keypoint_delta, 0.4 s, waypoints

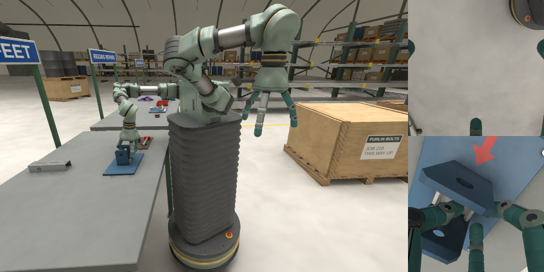R -390 455 889, -12 99 -1, 99 12 5, 26, tips 0 -24 146, 17 10 146, -16 10 146. L 174 158 507, 0 100 0, -52 0 85, 142, tips 0 82 147, 71 -41 147, -71 -41 147. Base. Camera 516, 0 37 93, 100 -1 0

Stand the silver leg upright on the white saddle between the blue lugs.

R500413500505500500496499500t500504500i501501500m499500500 L500500500 B500500500
